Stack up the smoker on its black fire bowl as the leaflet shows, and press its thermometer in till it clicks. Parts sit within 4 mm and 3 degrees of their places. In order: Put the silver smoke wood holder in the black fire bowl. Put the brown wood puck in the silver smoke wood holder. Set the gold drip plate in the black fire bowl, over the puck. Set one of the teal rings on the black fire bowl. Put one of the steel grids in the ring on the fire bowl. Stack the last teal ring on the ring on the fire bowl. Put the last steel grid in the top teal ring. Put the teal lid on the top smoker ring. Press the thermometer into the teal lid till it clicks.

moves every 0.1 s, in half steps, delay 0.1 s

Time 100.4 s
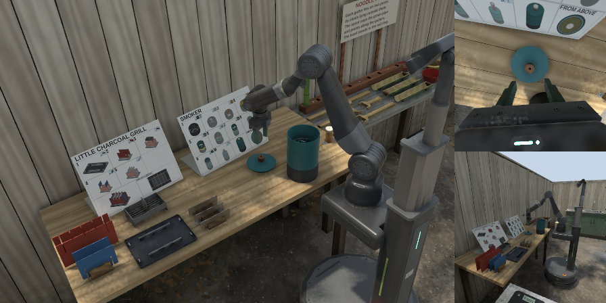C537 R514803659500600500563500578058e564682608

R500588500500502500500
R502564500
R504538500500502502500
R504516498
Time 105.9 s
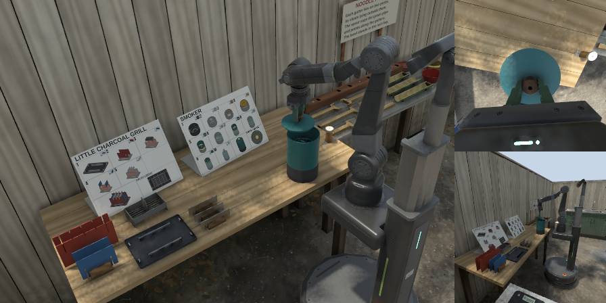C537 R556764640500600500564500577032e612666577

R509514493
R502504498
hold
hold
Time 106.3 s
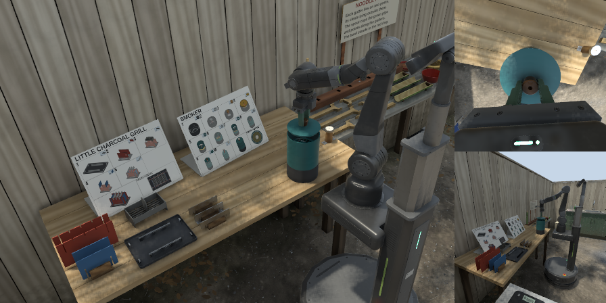C537 R560768637500600500564500577032e614666576

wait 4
R500498500
hold
R498498500
hold
R500498500
hold
R502500500
R502508500
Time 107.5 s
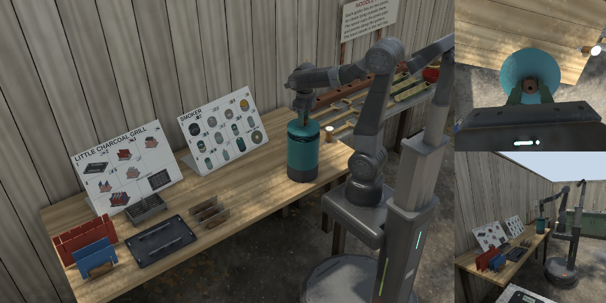C537 R560768638500600500564500577032e614666576

R502518500
R500526500
R500528500
R500524500
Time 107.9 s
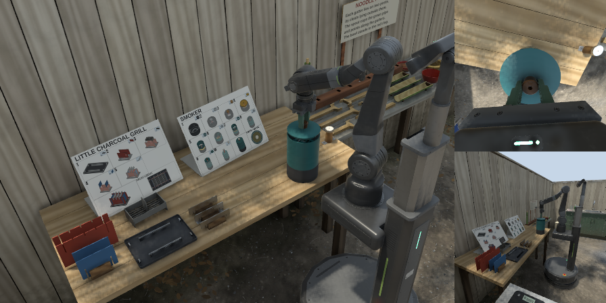C537 R560771638500600500564500577032e612666577

R502518500
R502508500
hold
hold
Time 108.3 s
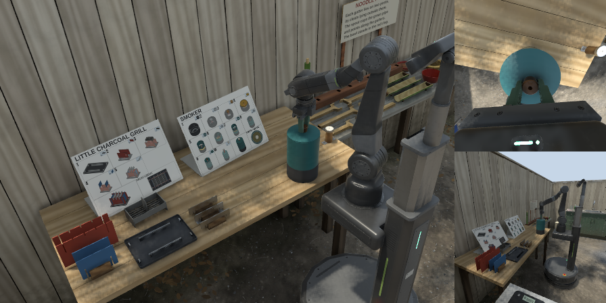C537 R560776638500600500564500577032e610666579

R500500500500500500517
hold
hold
hold
hold
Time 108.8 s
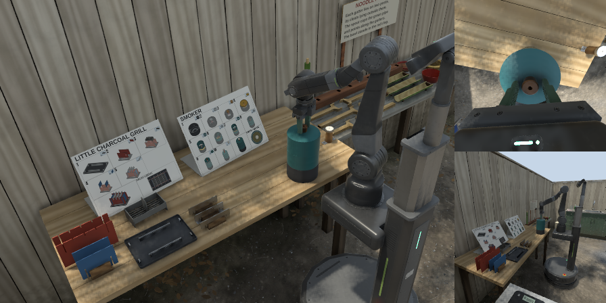C537 R560776638500600500564500577049e610666579

hold
R500488498
R500472500500500500519
R504446506500502500500
R507432517500504500500
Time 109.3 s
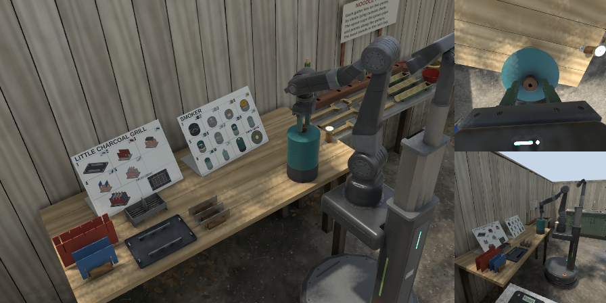C537 R560772638500600500564500576049e611666578

R517450547500506500500
R526486580500508500500
R529520594500508500500
R529540594500508500500
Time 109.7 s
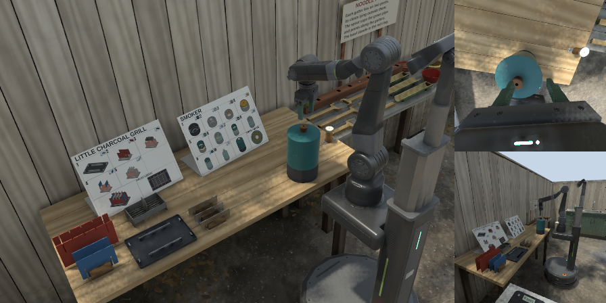C537 R564764650500600500568500573068e611666579

R532550588500508500500
R534556585502508500500
R539562579502508498500
R543566573502508498500
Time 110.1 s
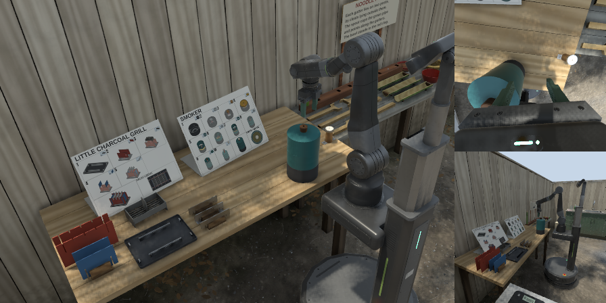C537 R570775668499600500572501569068e601668593

R547568568502508500500
R552568564502508500500
R554570558502508500500
R556572552500508500500
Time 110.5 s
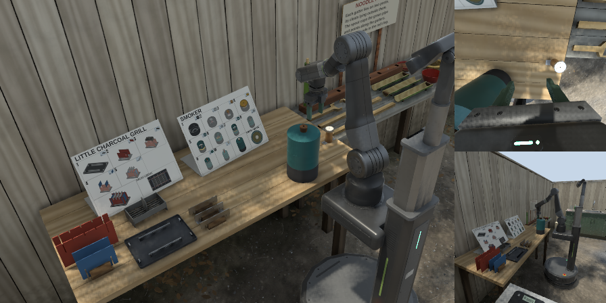C537 R581789683500600500576500565068e596672610

R561572546500508500500
R563572545502508498500
R561568538502508498500
R554560530502506500500
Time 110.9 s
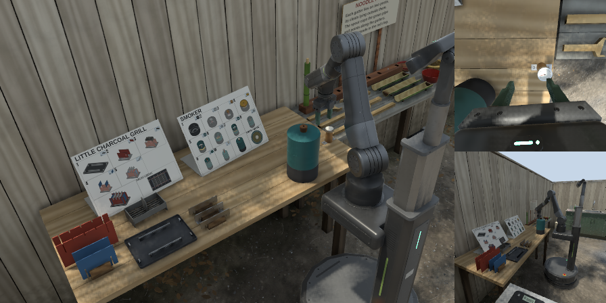C537 R593805693500600500580500560068e596679627

R541544521502506500500
R525526512
R512510503
hold
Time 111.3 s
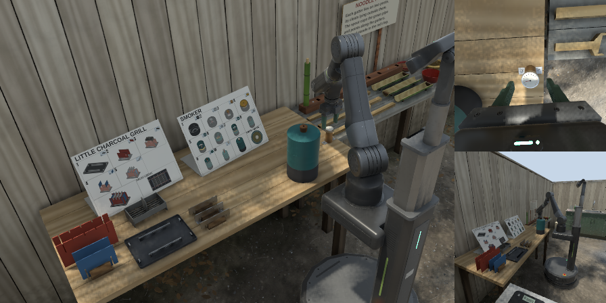C537 R601814698500600500582500557068e599685636

hold
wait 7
R500498496
hold
hold
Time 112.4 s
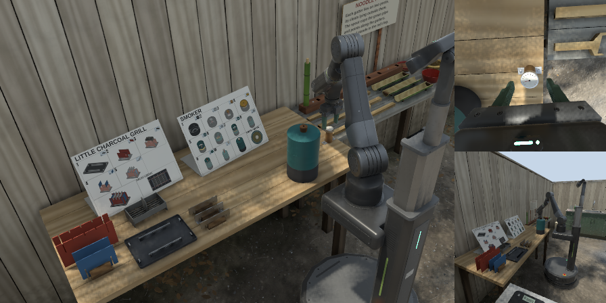C537 R601814698500600500582500557068e599685637

hold
R498506498
R498516496
R500528496
R500536496
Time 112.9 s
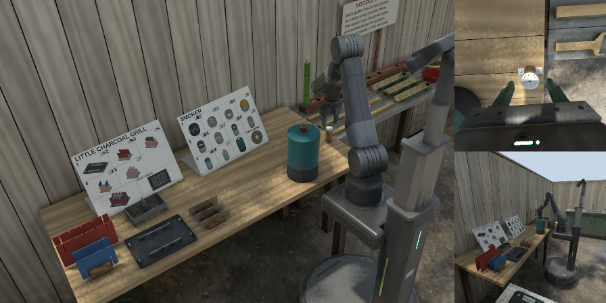C537 R601815697500600500582500557068e598686638

R500532496
R500522496
R500510498
hold
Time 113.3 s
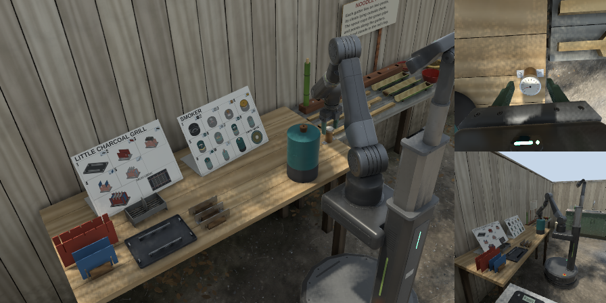C537 R601822697500600500582500557068e597689642

R500498498
R500498496500500500460
R500498498500500500460
R500498498500500500460
hold
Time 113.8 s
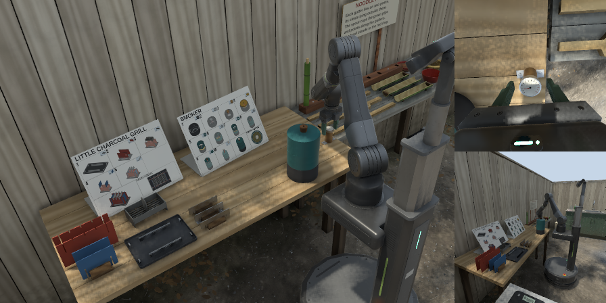C537 R601822697500600500582500557068e597689642

hold
R500498498500500500460
R500498498500500500490
R500498498500500500490
R500498498500500500490
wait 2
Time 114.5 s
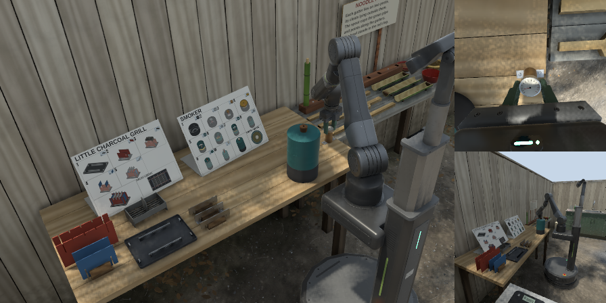C537 R601822697500600500582500557041e597689642

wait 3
R500486496
R500470496
R500448498
R498434498
R498424498
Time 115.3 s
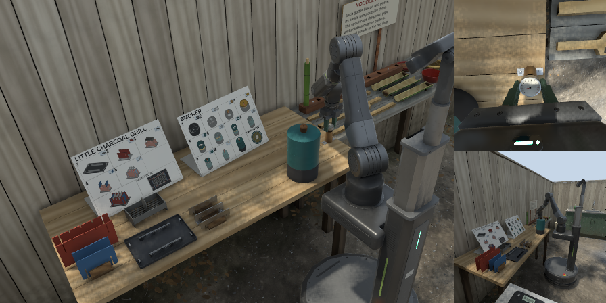C537 R601817697500600500582500557041e598686638

R496420494
R487414481
R478410466
R467412450
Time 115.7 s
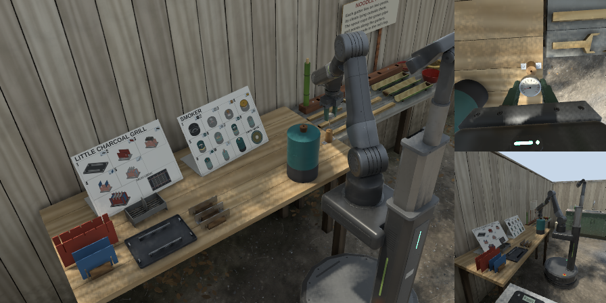C537 R600800696500600500582500557041e600679627

R460420439
R455428433
R453432430
R449436428
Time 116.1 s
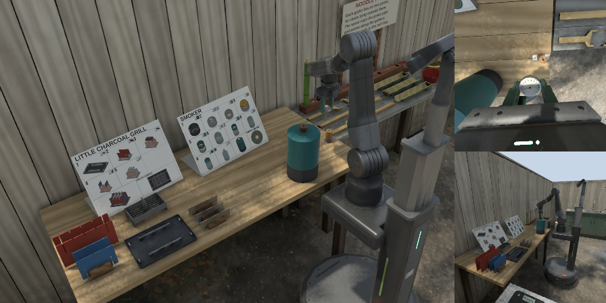C537 R592783684500600500582500557041e602671608

R449440424
R449442424
R449442424
R447442426
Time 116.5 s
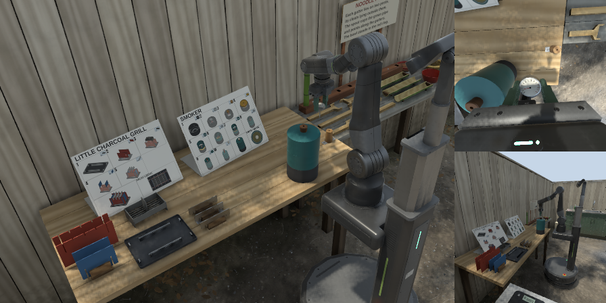C537 R582770668500600500582500557041e605667590

R447442424
R447444424
R447448424
R447456428
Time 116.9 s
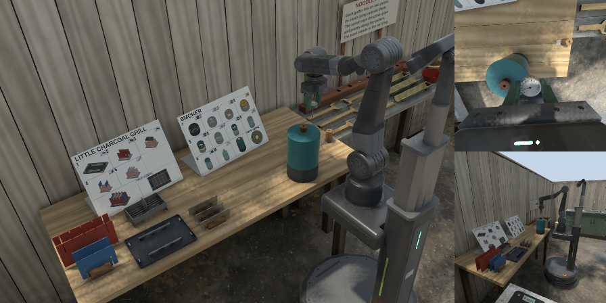C537 R571757652500600501582499557041e613666577

R451466432
R465486451
R480504473
R491510491
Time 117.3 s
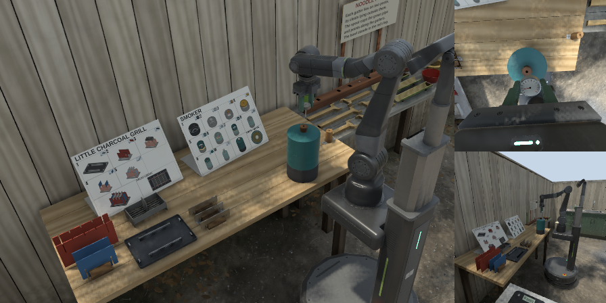C537 R561751638500600501582499557041e620666571

hold
R500500500
hold
hold
hold
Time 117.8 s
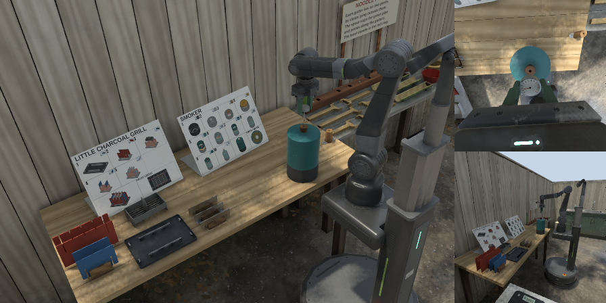C537 R560752637500600500582500557041e620666572

hold
R500500500
hold
R500502502
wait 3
R500508500
R500518500
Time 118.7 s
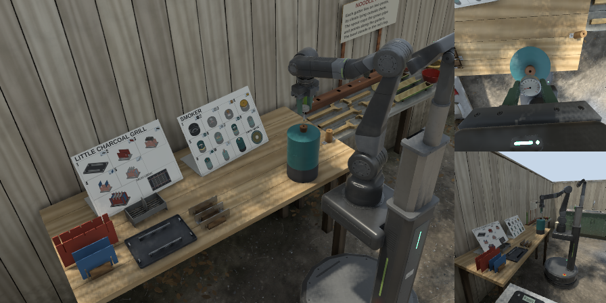C537 R560752637500600500582500557041e619666572

R500526500
R500528500
R500526500
R500522500
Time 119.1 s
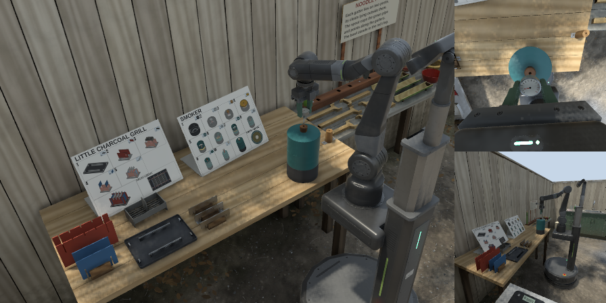C537 R560757637500600500582500557041e618666573

R500512500
hold
hold
hold
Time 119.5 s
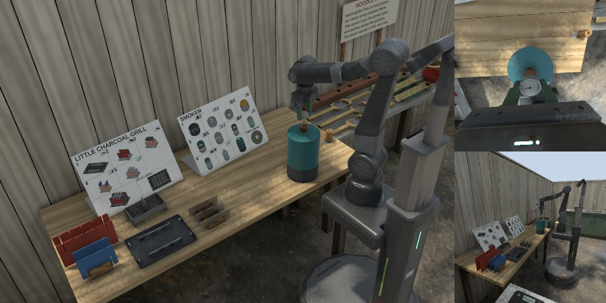C537 R560760637500600500582500557041e617666574

hold
R502508500
R502518500
R500528500
R500532500
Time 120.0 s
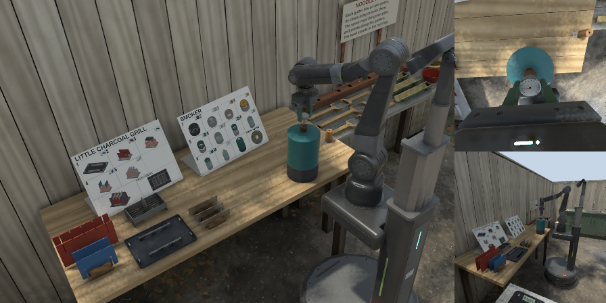C537 R560763637500600500582500557041e617666574

R500534500
R500538500
R500542500
R500548500
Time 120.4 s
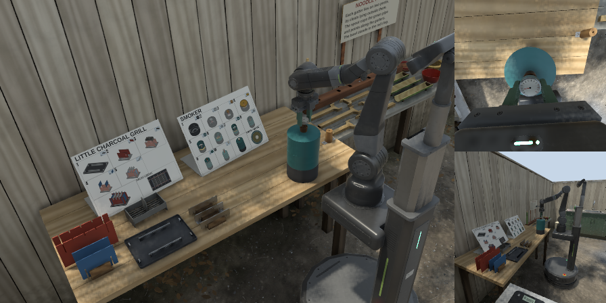C537 R560768637500600500582500557041e614666576

R500540500
R500534500
R502526500
hold
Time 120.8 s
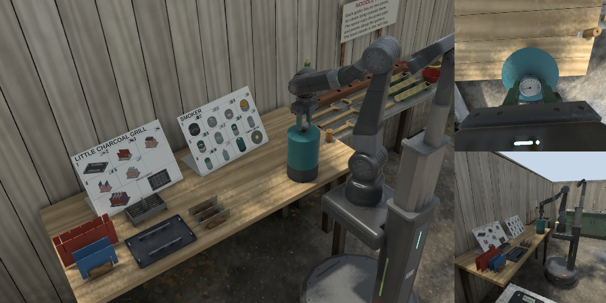C537 R560773637500600501582500557041e612666578

hold
R500516500
R500508500
R500500500
R502492500
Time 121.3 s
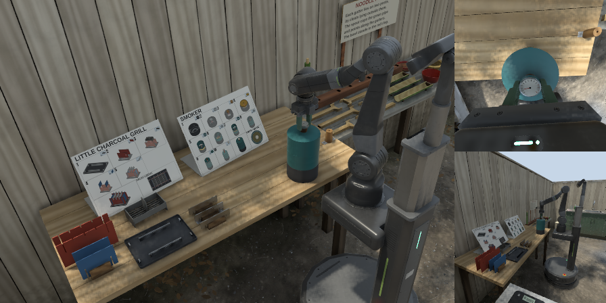C537 R560773637499600501582500557041e612666578

R502490500
hold
hold
hold
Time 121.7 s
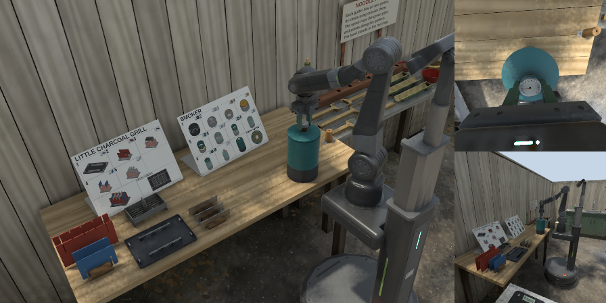C537 R560772638500600500582500557041e612666577

hold
R500502500
R500508500
hold
hold
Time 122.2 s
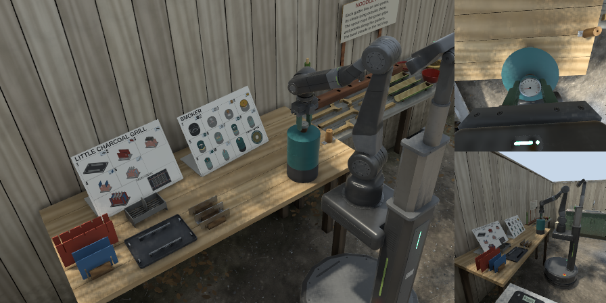C537 R560773638500600500582500557041e612666578

R500502498500500500518
hold
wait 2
R500500500
hold
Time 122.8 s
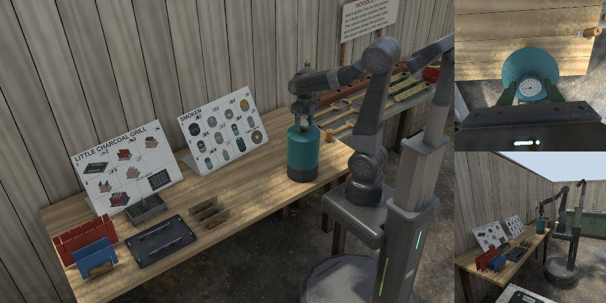C537 R560773637500600500582500557059e612666578

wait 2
R500486500500500500531
R500468500
R502438498
R502414498
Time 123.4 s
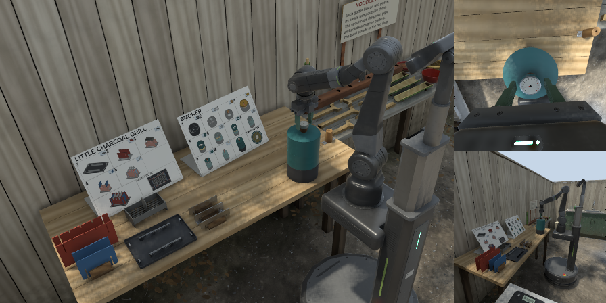C537 R560770638500600500582500557059e613666577

R504402498
R504406496
R502428496
R502454496
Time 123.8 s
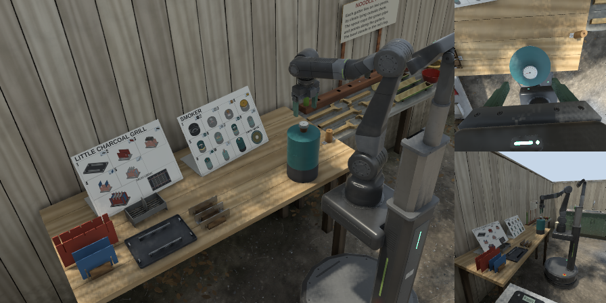C537 R561751637500600500582500557090e621666571

R500480500
R500494500
hold
hold
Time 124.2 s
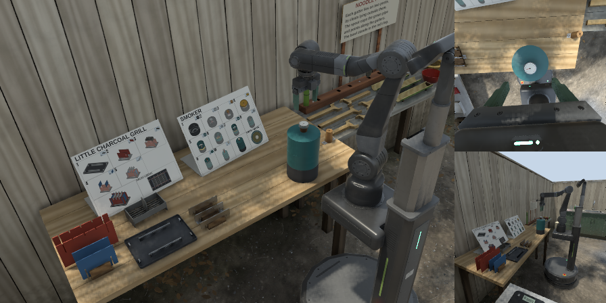C537 R561744637500600500582500557090e622667570

hold
hold
hold
hold
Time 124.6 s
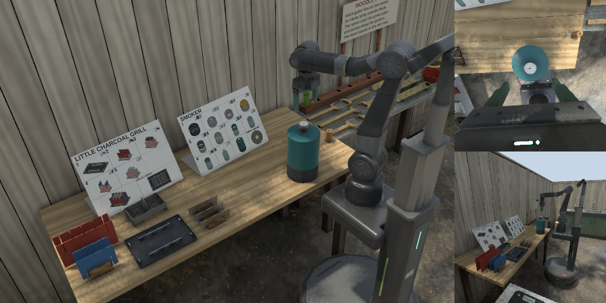C537 R561744637500600500582500557090e622667570

hold
hold
hold
hold
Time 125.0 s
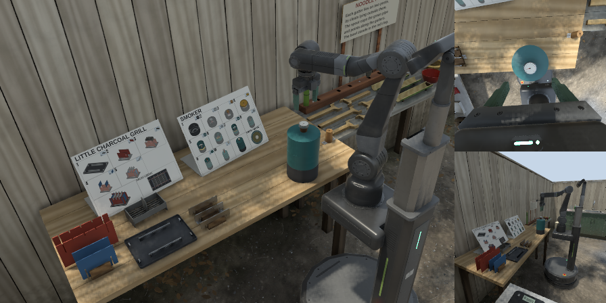C537 R561744637500600500582500557090e622667570

done
